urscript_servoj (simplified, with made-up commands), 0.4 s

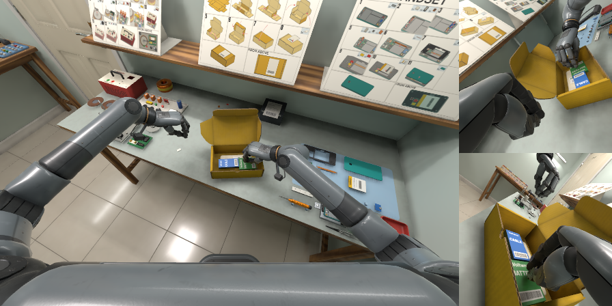R joints 10 38 -33 105 64 -38 -34, 531 -78 846, 19 31 -93, 49 79 36, 0, tips 16 41 123, 24 52 125, 6 50 125, -13 51 121. L joints 27 55 -29 98 95 -55 -45, 589 188 945, 9 -23 -97, -40 88 -25, 0, tips 14 -46 120, 24 -50 124, 6 -52 125, -13 -52 121. Torso joints 725. Base. Head 0 54. Camera 123 0 1470, 58 0 -81, 0 -100 0
right: servoj([0.1670, 0.6548, -0.5794, 1.8385, 1.1237, -0.6575, -0.5889])
right: rq_move(255)
right: set_thumb([0.016, 0.041, 0.123])
right: set_index([0.024, 0.052, 0.125])
right: set_middle([0.006, 0.050, 0.125])
right: set_ring([-0.013, 0.051, 0.121])
left: servoj([0.4713, 0.9606, -0.5041, 1.7050, 1.6628, -0.9543, -0.7876])
left: rq_move(255)
left: set_thumb([0.014, -0.046, 0.120])
left: set_index([0.024, -0.050, 0.124])
left: set_middle([0.006, -0.052, 0.125])
left: set_ring([-0.013, -0.052, 0.121])
set_torso([0.725])
set_base([0.000, 0.000, 0.0000])
set_head([0.0002, 0.9504])

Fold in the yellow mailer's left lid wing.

right: servoj([0.1690, 0.6485, -0.5864, 1.8164, 1.1355, -0.6458, -0.6106])
right: set_thumb([0.017, 0.044, 0.123])
right: set_index([0.024, 0.049, 0.124])
right: set_middle([0.006, 0.050, 0.124])
right: set_ring([-0.013, 0.052, 0.121])
left: set_thumb([0.014, -0.041, 0.121])
left: set_index([0.024, -0.052, 0.125])
left: set_middle([0.006, -0.052, 0.126])
left: set_ring([-0.014, -0.052, 0.121])
set_base([0.000, 0.000, 0.0001])
